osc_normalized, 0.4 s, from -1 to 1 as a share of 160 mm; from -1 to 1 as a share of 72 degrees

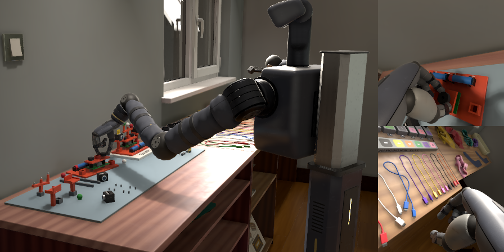R 572 -499 210, -4 -8 -100, 81 -59 1, 13, tips 15 27 124, 15 66 126, 7 44 74, -10 40 66, -22 39 60. L 688 334 76, 0 0 -100, -51 -86 0, 9, tips 15 -31 125, 15 -65 126, 6 -43 74, -10 -40 66, -21 -39 59. Base. Camera -815 1218 551, 73 -65 -21, -66 -75 2

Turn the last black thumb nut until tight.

[0.000, 0.000, 0.000, 0.000, 0.000, 0.000, 0.75, 0.000, 0.000, 0.000, 0.000, 0.000, 0.000, 0.000, 0.000, 0.000, 0.000, 0.000, 0.000, 0.000, 0.000, 0.000, -0.005, 0.003, -0.006, 0.005, 0.003, -0.660, 1.00, 0.011, -0.107, -0.034, 0.019, 0.111, -0.045, 0.003, 0.000, -0.022, 0.001, 0.001, -0.022, -0.001, 0.000, -0.018, 0.000, 0.000, 0.000]
